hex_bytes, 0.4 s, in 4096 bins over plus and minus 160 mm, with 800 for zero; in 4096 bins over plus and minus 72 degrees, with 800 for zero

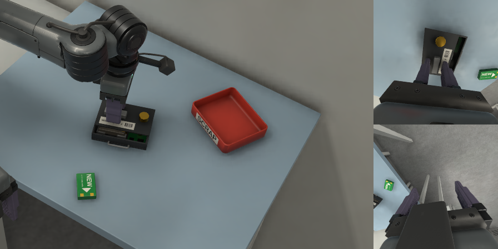R -193 827 465, 0 100 0, -65 0 -76, 94. L -16 936 818, 0 100 0, -15 0 -99, 30. Base. Camera 975, 10 76 64, 99 -13 0

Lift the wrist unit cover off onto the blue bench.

80080080080080080000080280680B800800800FFF800800800
